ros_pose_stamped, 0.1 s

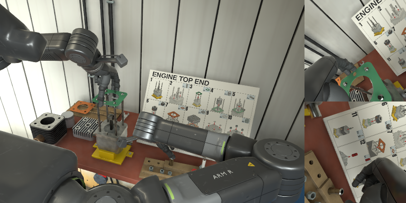R 470 -246 88, 13 -48 -87, 96 27 0, 15, tips 15 25 124, 16 68 125, 7 43 74, -10 40 66, -21 39 60. L 484 -8 249, 0 2 -100, -100 -1 0, 91, tips 14 5 124, 24 -101 125, 6 -101 125, -10 -42 61, -22 -40 55. Base. Camera -107 -326 633, 82 23 -52, 30 -95 5
right_pose: {position: {x: 0.4701, y: -0.2464, z: 0.0877}, orientation: {x: 0.584, y: 0.770, z: -0.158, w: 0.206}}
right_gripper: {position: 0.0154}
right_thumb: {thumb_x: 0.0150, thumb_y: 0.0253, thumb_z: 0.1243}
right_index: {index_x: 0.0155, index_y: 0.0681, index_z: 0.1255}
right_middle: {middle_x: 0.0067, middle_y: 0.0434, middle_z: 0.0742}
right_ring: {ring_x: -0.0098, ring_y: 0.0400, ring_z: 0.0661}
right_little: {little_x: -0.0215, little_y: 0.0387, little_z: 0.0598}
left_pose: {position: {x: 0.4835, y: -0.0082, z: 0.2486}, orientation: {x: -0.712, y: 0.702, z: 0.005, w: 0.006}}
left_gripper: {position: 0.0907}
left_thumb: {thumb_x: 0.0144, thumb_y: 0.0051, thumb_z: 0.1240}
left_index: {index_x: 0.0235, index_y: -0.1005, index_z: 0.1250}
left_middle: {middle_x: 0.0062, middle_y: -0.1006, middle_z: 0.1248}
left_ring: {ring_x: -0.0103, ring_y: -0.0415, ring_z: 0.0606}
left_little: {little_x: -0.0217, little_y: -0.0401, little_z: 0.0553}
base: {forward: 0.0000, left: 0.0000, turn_left: 0.000}

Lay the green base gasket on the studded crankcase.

right_pose: {position: {x: 0.4702, y: -0.2461, z: 0.0877}, orientation: {x: 0.583, y: 0.770, z: -0.158, w: 0.206}}
right_gripper: {position: 0.0152}
right_thumb: {thumb_x: 0.0152, thumb_y: 0.0251, thumb_z: 0.1243}
right_index: {index_x: 0.0154, index_y: 0.0682, index_z: 0.1255}
right_ring: {ring_x: -0.0099, ring_y: 0.0400, ring_z: 0.0658}
right_little: {little_x: -0.0212, little_y: 0.0387, little_z: 0.0598}
left_pose: {position: {x: 0.4837, y: -0.0075, z: 0.2421}, orientation: {x: -0.712, y: 0.702, z: 0.005, w: 0.006}}
left_gripper: {position: 0.0756}
left_thumb: {thumb_x: 0.0143, thumb_y: -0.0009, thumb_z: 0.1250}
left_index: {index_x: 0.0239, index_y: -0.0971, index_z: 0.1261}
left_middle: {middle_x: 0.0062, middle_y: -0.0979, middle_z: 0.1250}
left_ring: {ring_x: -0.0105, ring_y: -0.0417, ring_z: 0.0603}
left_little: {little_x: -0.0214, little_y: -0.0401, little_z: 0.0553}
base: {forward: 0.0000, left: 0.0001, turn_left: 0.000}
